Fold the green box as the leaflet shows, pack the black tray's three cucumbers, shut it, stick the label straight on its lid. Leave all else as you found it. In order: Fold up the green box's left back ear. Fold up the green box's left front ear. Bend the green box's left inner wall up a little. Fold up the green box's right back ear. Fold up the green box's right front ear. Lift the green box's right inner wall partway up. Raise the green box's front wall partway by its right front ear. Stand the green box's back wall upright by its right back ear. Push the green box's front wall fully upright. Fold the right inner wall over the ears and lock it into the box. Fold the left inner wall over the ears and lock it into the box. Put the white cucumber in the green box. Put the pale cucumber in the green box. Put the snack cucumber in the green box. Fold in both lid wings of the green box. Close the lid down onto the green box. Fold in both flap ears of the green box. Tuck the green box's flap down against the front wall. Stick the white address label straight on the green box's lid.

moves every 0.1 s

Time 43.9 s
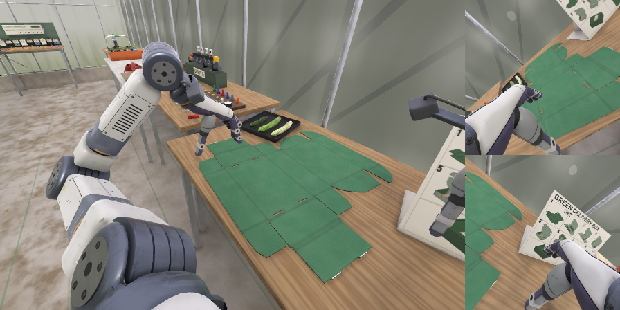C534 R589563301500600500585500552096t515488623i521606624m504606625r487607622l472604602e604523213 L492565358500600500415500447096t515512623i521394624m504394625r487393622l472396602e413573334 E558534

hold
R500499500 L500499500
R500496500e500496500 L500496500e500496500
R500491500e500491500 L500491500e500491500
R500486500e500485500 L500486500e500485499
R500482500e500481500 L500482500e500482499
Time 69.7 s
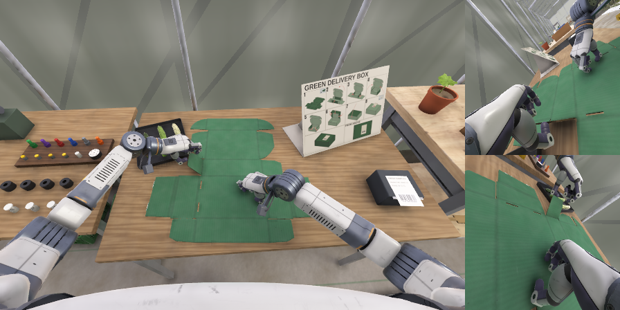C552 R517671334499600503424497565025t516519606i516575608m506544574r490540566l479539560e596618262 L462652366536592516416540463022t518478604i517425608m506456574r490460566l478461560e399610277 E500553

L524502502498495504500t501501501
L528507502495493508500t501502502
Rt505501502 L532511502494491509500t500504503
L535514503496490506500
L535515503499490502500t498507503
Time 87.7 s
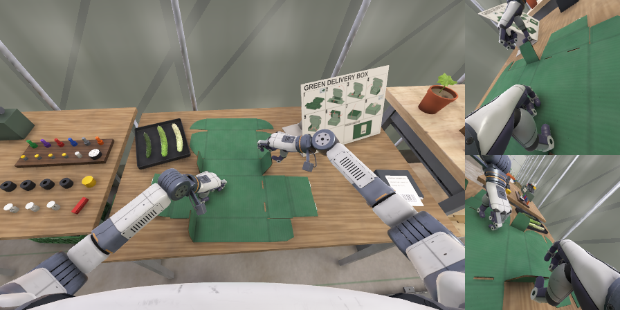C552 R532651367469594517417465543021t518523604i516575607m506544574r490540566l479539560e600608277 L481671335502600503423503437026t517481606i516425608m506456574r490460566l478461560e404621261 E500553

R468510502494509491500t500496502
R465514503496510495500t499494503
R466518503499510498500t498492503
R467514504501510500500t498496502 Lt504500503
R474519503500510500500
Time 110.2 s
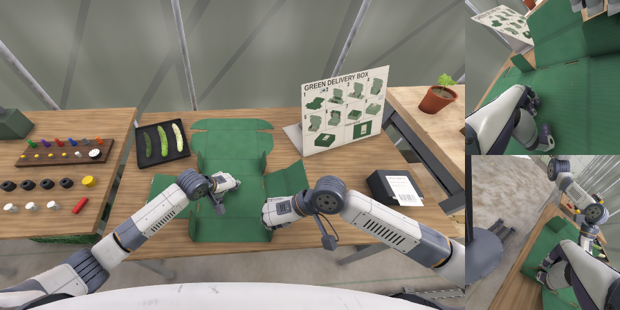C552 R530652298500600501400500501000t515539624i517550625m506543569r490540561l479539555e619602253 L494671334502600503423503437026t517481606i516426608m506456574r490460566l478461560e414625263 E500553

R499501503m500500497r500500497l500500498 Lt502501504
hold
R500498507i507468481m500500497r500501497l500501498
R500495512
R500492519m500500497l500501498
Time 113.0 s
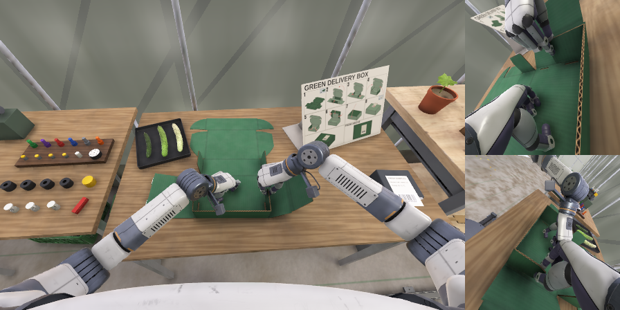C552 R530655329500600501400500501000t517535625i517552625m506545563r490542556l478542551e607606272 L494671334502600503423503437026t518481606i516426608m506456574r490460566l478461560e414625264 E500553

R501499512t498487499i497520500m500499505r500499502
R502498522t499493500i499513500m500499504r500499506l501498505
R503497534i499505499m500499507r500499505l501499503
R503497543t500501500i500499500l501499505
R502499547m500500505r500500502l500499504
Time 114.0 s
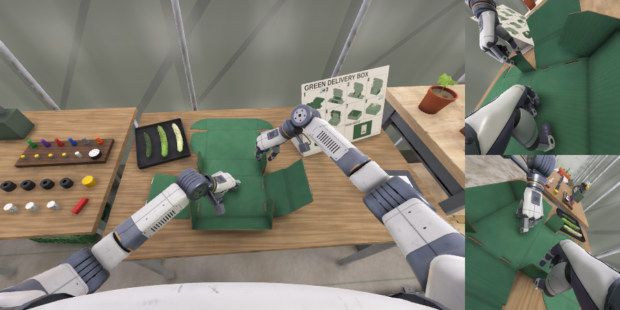C552 R531652365500600500400500501013t515527624i515567626m506543574r490540565l478539559e588600295 L494671334502600503423503437026t518481606i516426608m506456574r490460566l478461560e414625263 E500553

R500503520 Lt502498504
R500503508
R501503503
hold
hold
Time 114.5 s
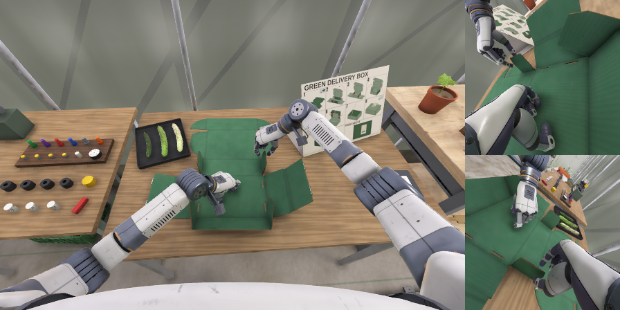C552 R531652370500600501400500501013t515527624i515567626m506544574r490540566l479539559e584598299 L494671334502600503423503437026t518481606i516426608m506456574r490460566l478461560e414625264 E500553

hold
hold
R501504503 Li500499500
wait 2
R500503503 Lt502497504
Li500501500
Rt500502500i500496500
Rt500504500i501494500
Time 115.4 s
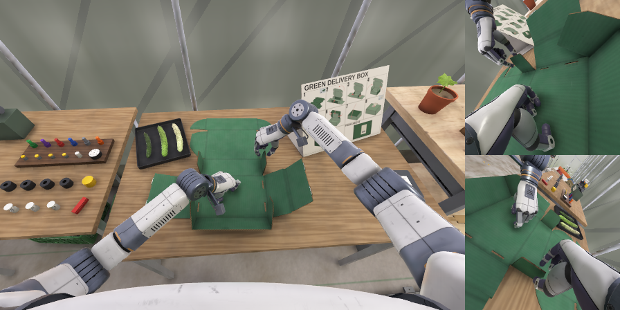C552 R531652370500600501400500501013t515527624i515566626m506544574r490540566l479539559e584599299 L494671334502600502423503437026t518481606i516426608m506456574r490460566l478461560e414625264 E500553

R500503503t500504500i501493500
Rt500504500i501493500
Rt499504500i500494500
Rt499504500i500493500
Rt500504500i501493499
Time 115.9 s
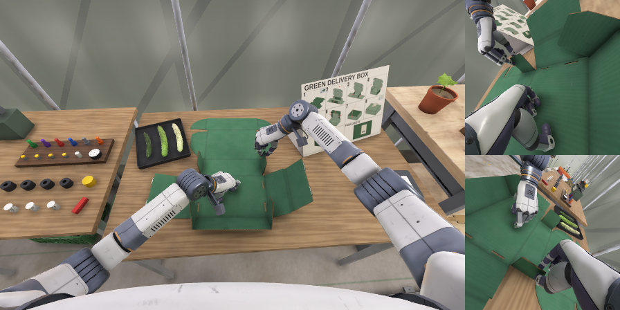C552 R531652370500600501400500501001t515534624i516556626m506544574r490540566l479539559e584599299 L494671334502600502423503437025t518481606i516426608m506456574r490460566l478461560e414625263 E500553

Rt500504500
Rt500504500
R499502503t500503499i500497499
R498502503t502515495i503484494m500500498r500500498l500500499
R498503503t503526488i505473486m500500497r500500497l501500497
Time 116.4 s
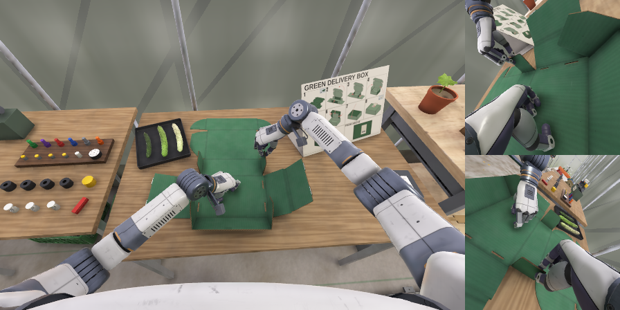C552 R531652370500600501400500501000t515537624i520551626m506544574r490540565l478539559e584599299 L494671334502600502423503437025t518481606i516426608m506456574r490460566l478461560e414625263 E500553

R498503503t504531485i504468481m500500497 Lt502496503
Rt503531484m500500497r500500497l501501497
R499502503t505531484i505469481m500500497r500500497
R499500501t506531484i506469482m500500497r500500497l500500498 Li500499500
R500496497m500500497r500500497l500500498
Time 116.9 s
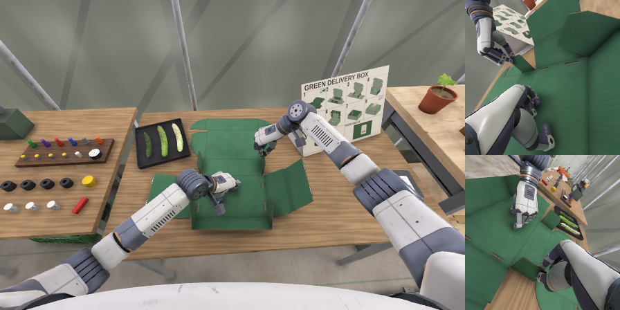C552 R530652369500600501400500501000t514538624i517549625m506544569r490540560l479540555e584599298 L494671334502600502423503437025t518481606i516426607m506456574r490460566l478461560e414625263 E500553

R501493490
R501491484t507531485m500500497r500501498l500501498
R500492480
R500494478i507468481m500500497r499501498l500501498
R500497477
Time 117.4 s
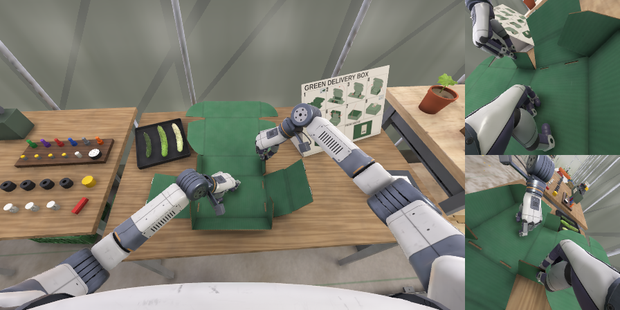C552 R530648360500600502400500501000t513539623i517550625m506544565r490541557l479541552e592601292 L494671334502600502423503437025t518481606i516425607m506456574r490460566l478461560e414625263 E500553

R500500476
R500504475t508530485m500501499r500502499l500501499
R500507475 Li500500501
R500511476
R500514478 Lt502497504
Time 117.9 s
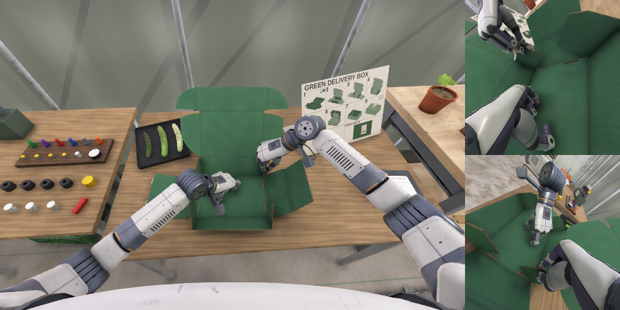C552 R530649347500600502400500501000t514539624i517550625m506545563r490543556l478542551e599604283 L494671334502600502423503437025t518481606i516426608m506456574r490460566l478461560e414625263 E500553

R500517480
R500518483
R500518488
R501516492
R501512497
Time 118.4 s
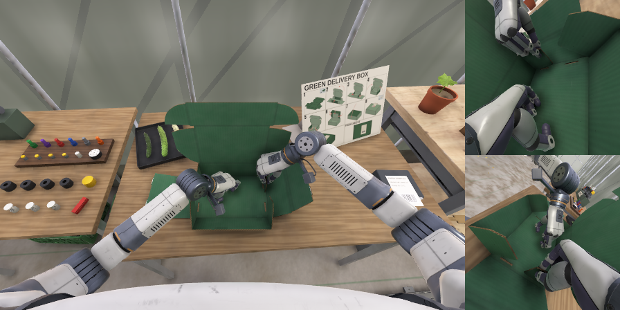C552 R530655339500600502400500501000t516538624i517550625m506545563r490543556l478542551e602607277 L494671334502600503423503437025t518481606i516426608m506456574r490460566l478461560e414625263 E500553

hold
Li499500500
hold
hold
L496495498500504499500
L494470496500508498500t501497503
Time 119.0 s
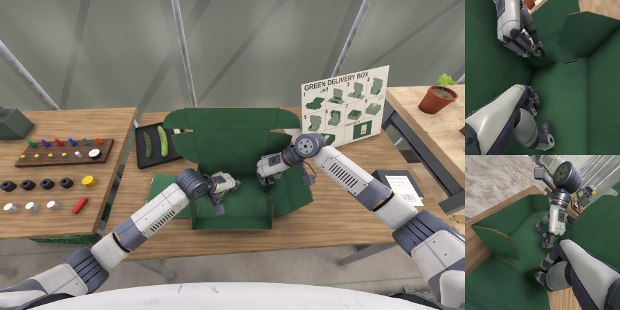C552 R529655338500600501400500501000t516538624i517550625m506545563r490543556l478542551e602607276 L493670333501600502422502438023t518478608i516425608m506456574r490460566l478461560e413624263 E500553

L494452496501513495500
L493450494501517494500t498502498i500500499
L491455494501520492500i500500499
L491463495500521490500t498502498i500499500
L493472497499518491500i500500501
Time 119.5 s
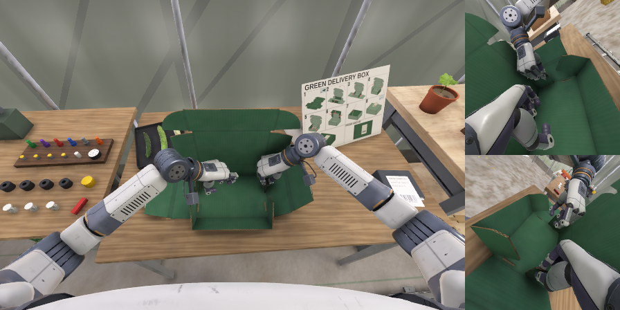C552 R530655338500600501400500501000t516538624i517550625m506545563r490543556l478542551e602607276 L490647330513599501408512463024t517480607i516425607m506456574r490460566l478461560e401615269 E500553

L495481498498514493500t499501499
L497490499499508496500
hold
hold
hold
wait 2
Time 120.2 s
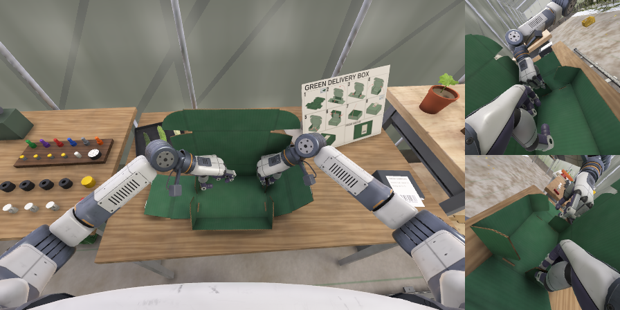C552 R530655338500600501400500501000t516538624i517550625m506545563r490543556l478542551e602607276 L489642329519598498405518476025t516481606i516426608m506456574r490460566l478461560e398612271 E500553

L501501499
L501501498
hold
L500501500
hold
Rt504531485
hold
Lt509495503i500494503m500501503
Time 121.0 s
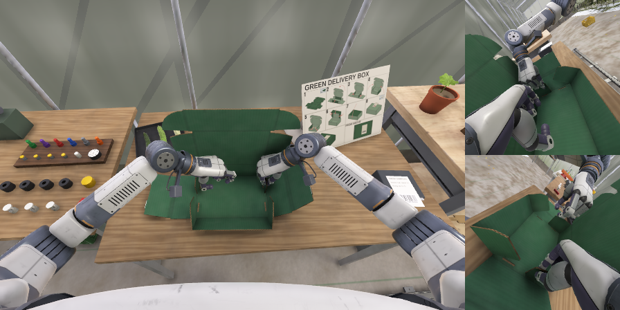C552 R530655338500600501400500501000t516538624i517550625m506545563r490543556l478542551e602607276 L489642328519598498405518475025t516481606i516426608m506456574r490460566l478461560e398612271 E500553

Lt532480503i500474508m499497523r500501511l501501503
Lt547459493i503454503m498459549r497484541l498496524
Lt541444478i508445488m498406534r493436551l489466543
Lt514440467i509463485m499402503r493403522l485428529
Lt492454471i507482488r492415488l485423499
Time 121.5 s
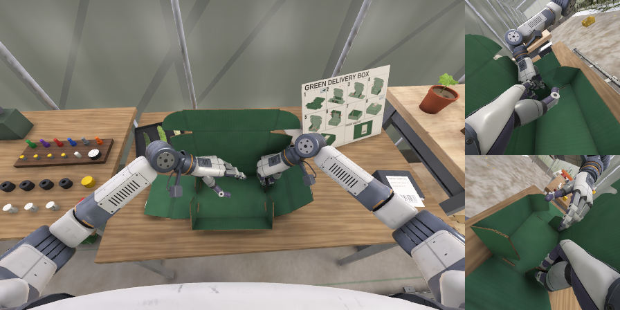C552 R530655338500600501400500501000t516538624i517550625m506545563r490543556l478542551e602607276 L489642328519598498405518475039t571422590i523365604m504372621r484399622l472426604e398612271 E500553

Lt490475483i504492492m501479486r499457477l488453483
Lt491491495i502495495m501492493
L499501500t493497500m500494494r502496495l498495495
L492503492499506496500t496498501
L481505482498514491500t494498501r500499499
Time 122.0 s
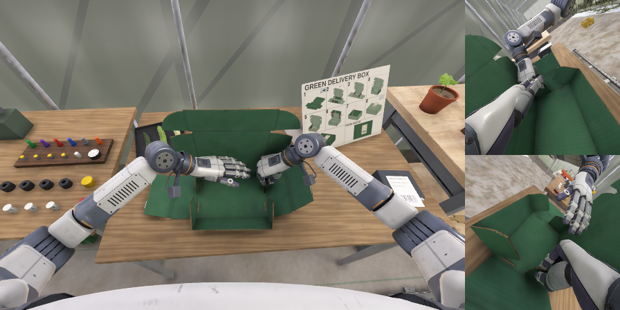C552 R529655338500600501400500501000t516538624i517550625m506545563r490543556l478542551e602607275 L488642327521598497404520478031t557397574i527356596m504347602r483356598l460377585e396612270 E500553

R500504500 L467509471496523486500t496498500e481496477
L457513463494530481500t500500499
L458515463493530481500t501500500
L466517471493524485500t502501500
L480520483495514491500t499500500
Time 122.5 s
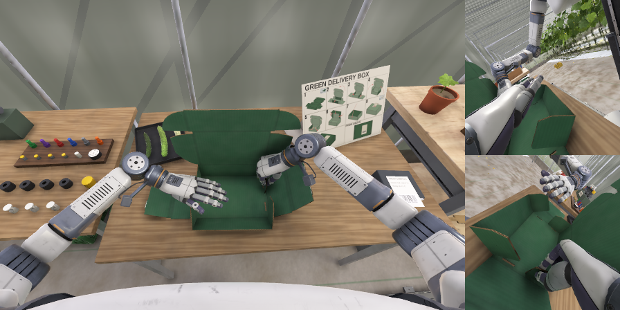C552 R530656338500600501400500501000t516538624i517550625m506545563r490543556l478542551e602607275 L471648310541588475413546517030t556396574i527356597m504346602r483355597l460377585e390611261 E500553

L492525493t501500500
L499527499499502500500t498499500
L501527501t501500500
L500522507t500500499
L500515515t501500500
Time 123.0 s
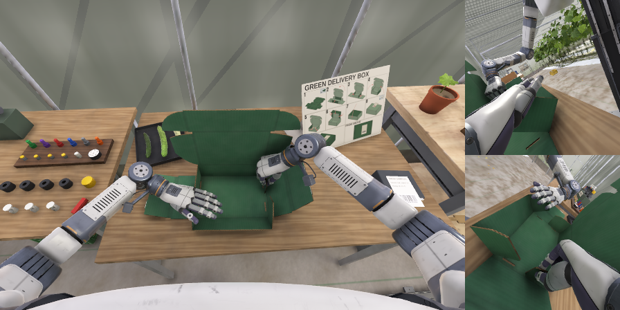C552 R529656338500600501400500501000t516538624i517550625m506545563r490543556l478542551e602607275 L469661309543586470415549520030t557396574i527356597m504346602r483355597l460377585e394614262 E500553

L500510522t499500500
L501508523
L500510522
L500511521
L500512519t498500502
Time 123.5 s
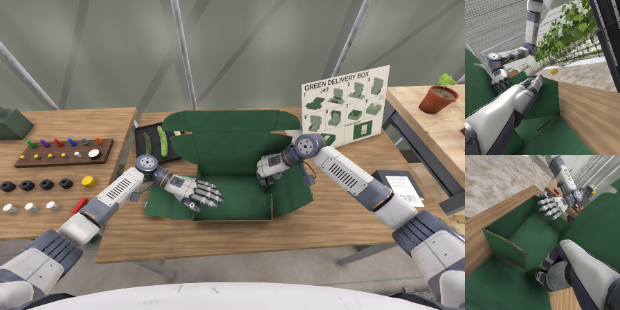C552 R529656338500600501400500501000t516538624i517550625m506545563r490543556l478542551e602607276 L469665320543585470416549521030t557396573i527356596m504346602r483355597l460377585e402615271 E500553

L500513517
L499514515
L499515511t498501504
L499514506
Lt499502504
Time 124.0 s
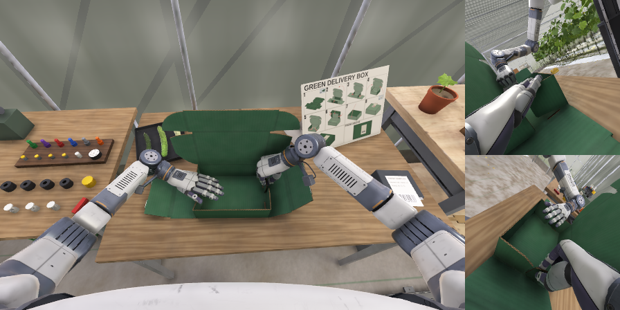C552 R529656339500600501400500501000t515538624i517550625m506545563r490543556l478542551e601607276 L469667328543586473416549522028t554394572i527356597m504346602r483355597l460377585e406614278 E500553

Lt498502504
Lt500503505
Lt502504505
hold
Lt504504505
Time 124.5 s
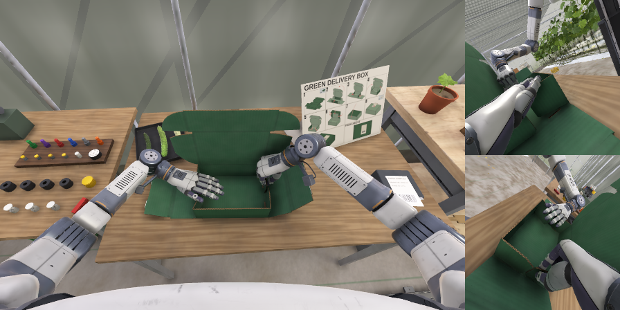C552 R529656338500600501400500501000t515538624i517550625m506545563r490543556l478542551e601607276 L469667328543586474416549522028t551394573i527356597m504346602r483355597l460377585e406614277 E500553

Lt505505505
R500504502t502518493i504481491
R500503503t500502499i500498499 Lt506505504
R500501505499499500500t500498500i500502500 Lt505504504
R500499506t500496500i500503500 Lt506505504
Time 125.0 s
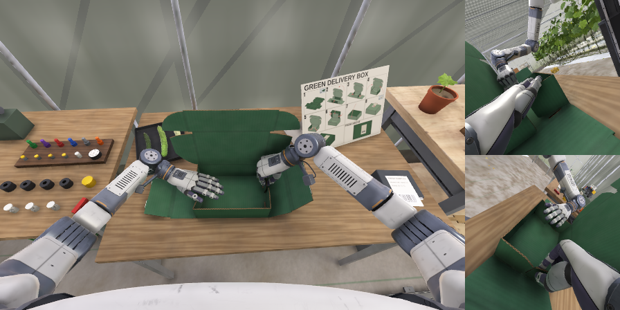C552 R530656339500600501400500500000t515537624i517552625m506545563r490543556l478542551e601607277 L469667328543586473416549522029t554395574i527356597m504346602r483355597l460377585e406614278 E500553

R500489503t500491500i499511500m500499502r500499502l500499501
R500471496500500502500t500487500i498517499m500498504r500499504l500498504 Lt505505504
R501456492500500504500t500493500i499512500m500497505l501497504
R503450491500500505500t500498500i499505500m500500507r500499506l501499505 Lt506505505
R504454494499501505500 Lt507505505
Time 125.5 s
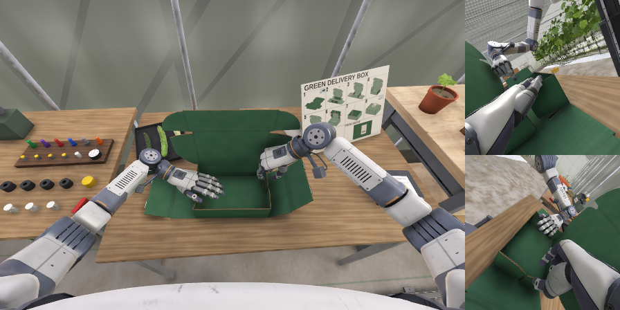C552 R530640336495600501400495500014t515526624i515567625m507542569r490541561l479539555e606603276 L469667328543586473416549522030t556396574i527356597m504346602r483355597l460377585e406614278 E500553

R504464496r500499505l500500503 Lt505505505
R502476498499501502500m500500502r500500502 Lt503504504
R501489501m500500502r500500502l500500502 L498514497
R500498502m500500502 Lt503504505
Lt503504505
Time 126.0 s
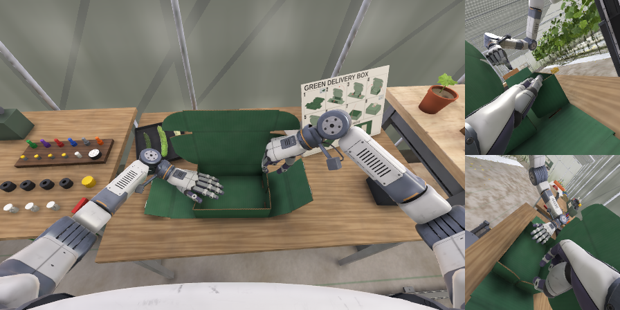C552 R531628334492600501400492501013t515527624i515566625m507543573r490541566l478539559e609600276 L469667328543586473416549522030t556396574i527356597m504346602r483355597l460377585e406614278 E500553

hold
hold
Lt503505505
R499500502 Lt503505506
R498499502 Lt503505505
Lt504505505
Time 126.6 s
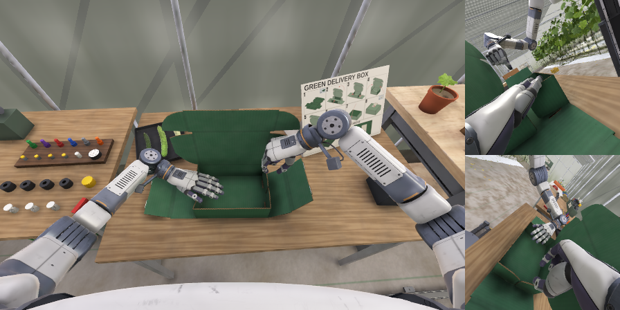C552 R531628334492600501400492501013t515527624i515566625m507543574r490541566l478540559e609600276 L469667328543586473416549522030t554396575i527356597m504346602r483355597l460377585e406614278 E500553

hold
Lt504504504
Lt503504504
Lt503504504
Rt500498501i500504501m499500503
Rt499488503i500516503m499501516 Lt505505504
Rt500474502i502527502m498519539 Lt506505504
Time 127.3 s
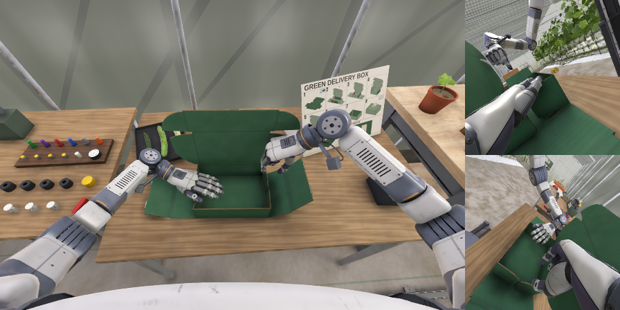C552 R531628334492600501400492501027t515519626i515578628m506543585r490541566l478540559e609600276 L469667328543586473416549522030t554396574i527356597m504346602r483355597l460377585e406614278 E500553

Rt500468499i506529499m499551546 Lt506505503
Rt501474496i506522496m499555532 Lt507505503
Ri506512497m502537512 Lt506505504
Rm502520500
Lt497502505
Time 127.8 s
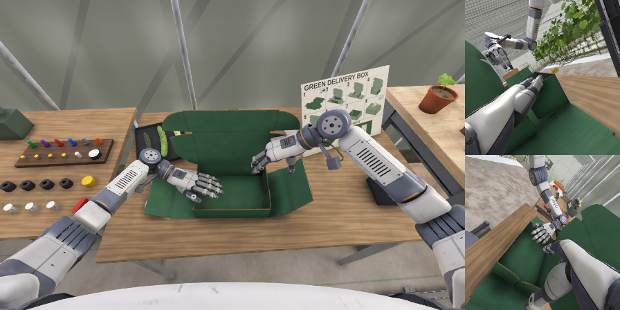C552 R531628334492600501400492501096t515488623i523605624m506603626r490541566l478540559e609600276 L469667328543586473416549521031t557397574i527356597m504346602r483355597l460377585e406614278 E500553

Lt496502505
Lt495501505
R506496502t500517502i500488501m500488500 Lt501503505
R519488501 Lt500502504
R534481500500501500500t499514501i500488500m500489500 Lt499502504
